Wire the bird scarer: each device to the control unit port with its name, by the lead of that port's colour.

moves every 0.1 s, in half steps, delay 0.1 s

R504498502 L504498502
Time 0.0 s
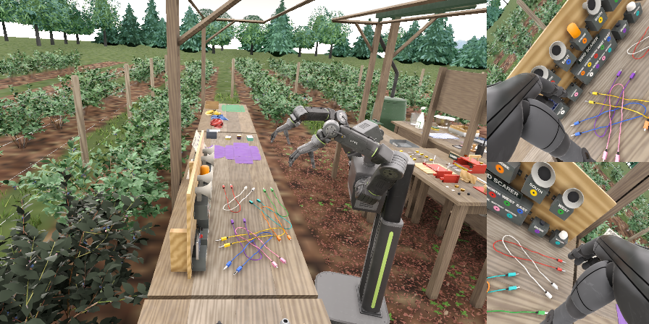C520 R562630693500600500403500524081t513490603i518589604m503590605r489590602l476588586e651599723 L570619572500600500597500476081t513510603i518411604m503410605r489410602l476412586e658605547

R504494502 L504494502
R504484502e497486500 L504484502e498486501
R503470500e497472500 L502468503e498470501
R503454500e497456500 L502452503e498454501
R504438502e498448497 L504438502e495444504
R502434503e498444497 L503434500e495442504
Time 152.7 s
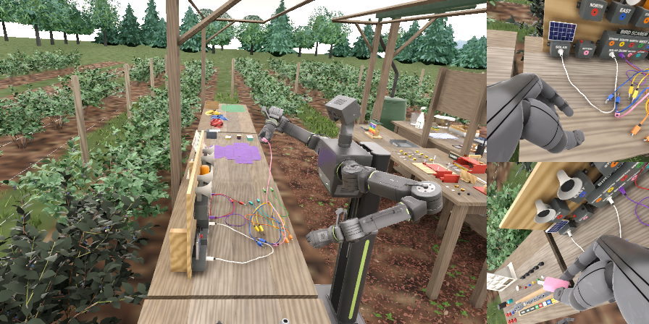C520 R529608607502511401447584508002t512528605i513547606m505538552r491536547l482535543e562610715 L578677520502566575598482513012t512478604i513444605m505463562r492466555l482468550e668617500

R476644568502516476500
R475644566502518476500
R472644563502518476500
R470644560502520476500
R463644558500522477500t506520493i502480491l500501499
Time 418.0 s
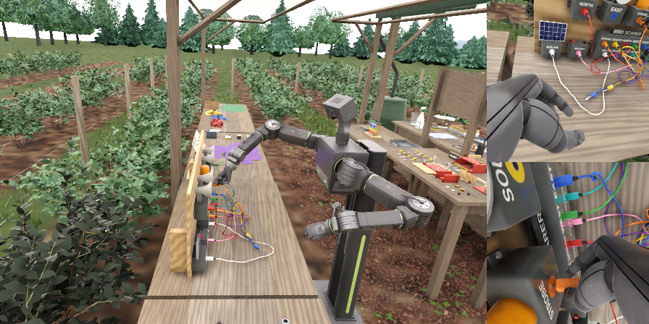C520 R469673634424525440519597517000t502535601i513551607m505537553r492536547l482535543e548615703 L578676531502566575598482513011t513478604i513444605m505464562r492467555l482467550e672640514

hold
R498502501
R509502506
R512502506
Rt512521491
Rt511515495i504477489m500500502r500500501l500500501
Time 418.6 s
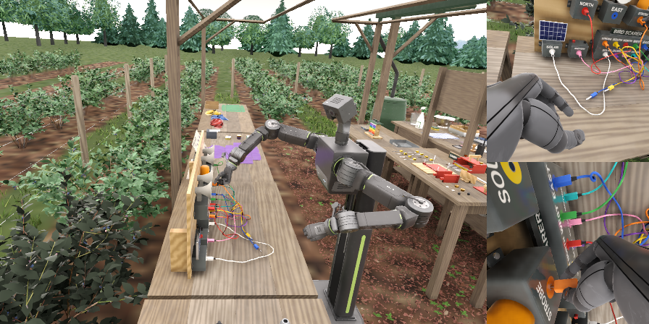C520 R470674634424525440518597517000t503533602i513549606m505537553r492536547l482535543e549614704 L577677531502566575597482513011t513478604i513444605m505464562r492467555l482467550e672640514

Rt510501500i501494496m500499506r500499505l501498505
Rt509491502i499506499l500499505
Rt509490502i498508499m500499507r500499504l501498506
Rt509491502i498509500r500498505l500499503
Rt504495501i499505500
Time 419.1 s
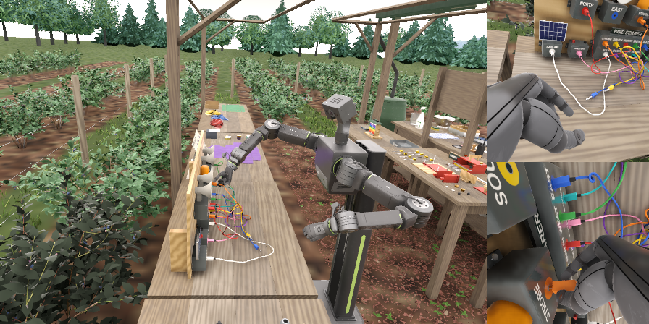C520 R470674635424525440518597517010t512523604i513555605m505536561r492534553l482533549e549614705 L577677531502566575598482513011t513478604i513444605m505464562r492467555l482467550e672640514

Rt501499500i500501500m500501502r500499502l500500501
Rr500501501
Rt498501500
Rt499501500
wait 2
R510500500499492506500
R516502498498484511500
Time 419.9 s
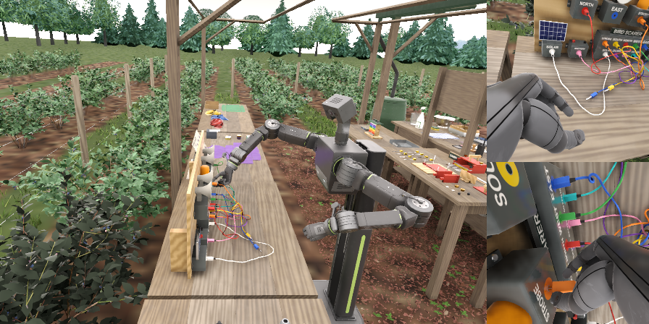C520 R471674634424524439517597517012t513522604i513557605m505537563r492534555l482533550e549614705 L577677531502566575597482513011t513478604i513444605m505464562r492467555l482467550e672640514

R523504498499478516500
R525504496498474517500
R528504497499472518500
R525504496498474517500
R519504498498482514500
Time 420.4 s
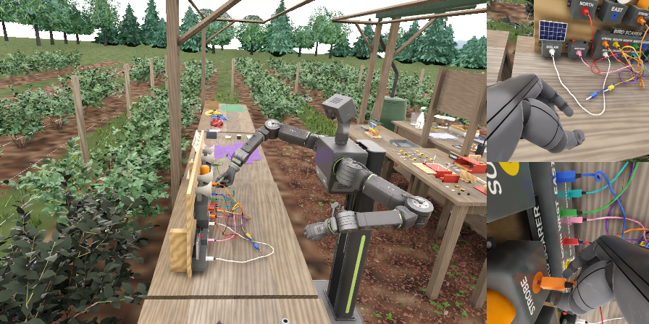C520 R475674633432517428505598518012t513522604i513557605m505537563r492534555l482533550e551616710 L577677531502566575597482513011t513478604i513444605m505464562r492467555l482467550e672640514

hold
hold
Rt500503500i500499500
R504498502500498500500t500505500i500497500
hold
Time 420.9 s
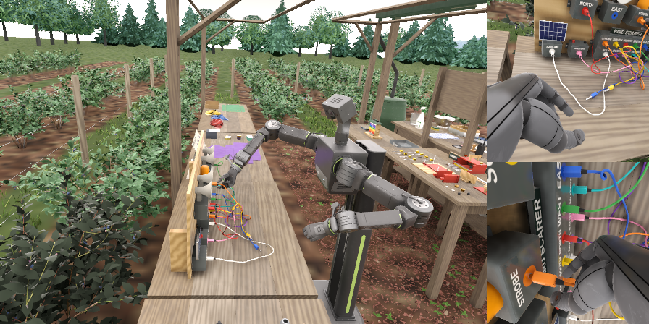C520 R477675633436513424499598518011t513523604i513556605m505537563r492534555l482533550e551617711 L577677531502566575597482513011t513478604i513444605m505464562r492467555l482467550e672640514

Rt500505500i500497500
Rt499504500i500497500
Rt499504500i500497500
Rt500504500i501496500
Rt500505500i500496500
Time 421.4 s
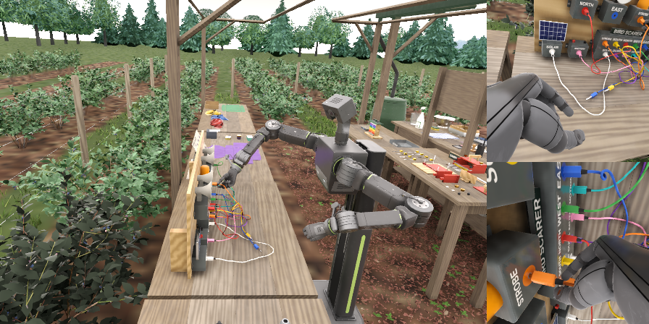C520 R477675633437513424499598518002t512530605i513552605m505537563r492534555l482533550e552617711 L577677531502566575597482513011t513478604i513444605m505464562r492467555l482467550e672640514

Rt500505500i500496500
Rt500505500i500496500
Rt500502500i500496501
Rt500503499i500498499
Rt501510497i501491497m500500498r500500498l500500499
